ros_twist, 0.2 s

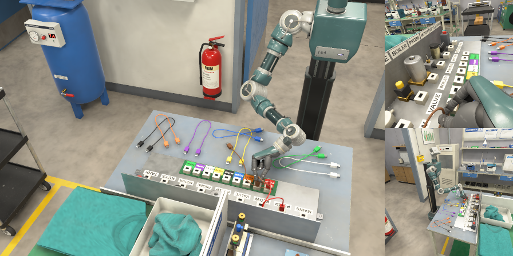R 629 -174 866, 68 -1 -73, -2 -100 0, 0, tips 18 36 125, 17 52 126, 6 45 63, -10 42 56, -22 42 51. Base. Camera 1562 -64 2003, -68 -27 -68, -33 94 -5

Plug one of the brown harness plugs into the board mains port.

twist: {linear: {x: 0.010, y: 0.001, z: 0.046}, angular: {x: 0.00, y: 0.00, z: 0.00}}
gripper: {position: 0.001}
thumb: {thumb_x: 0.000, thumb_y: 0.000, thumb_z: 0.000}
index: {index_x: 0.000, index_y: 0.000, index_z: 0.000}
middle: {middle_x: 0.000, middle_y: 0.000, middle_z: 0.000}
ring: {ring_x: 0.000, ring_y: 0.000, ring_z: 0.000}
little: {little_x: 0.000, little_y: 0.000, little_z: 0.000}
cmd_vel: {linear: {x: 0.000, y: 0.000}, angular: {z: 0.00}}
